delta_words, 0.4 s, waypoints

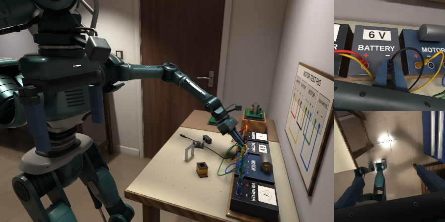R -158 144 326, 0 100 0, -36 0 -93, 110. L 333 422 815, 59 71 -39, -56 0 -83, 10. Base. Camera 500, 0 32 95, 100 -1 0

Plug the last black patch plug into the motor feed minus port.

R away 1 L up 2 tipaway 0 open 12 B500500500
